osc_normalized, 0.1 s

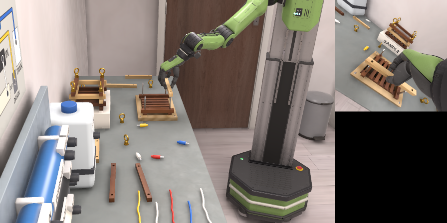R 601 -551 121, 2 0 -100, 44 -90 1, 12, tips 15 34 124, 21 62 127, 3 60 126, -10 40 67. Base. Camera 2208 -189 784, -88 -20 -43, -24 97 5

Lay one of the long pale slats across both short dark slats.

[0.002, -0.001, -0.018, 0.000, 0.000, 0.000, 1.00, 0.000, 0.000, 0.000, 0.000, 0.000, 0.000, 0.000, 0.000, 0.000, 0.000, 0.000, 0.000, 0.000, 0.000, 0.000]
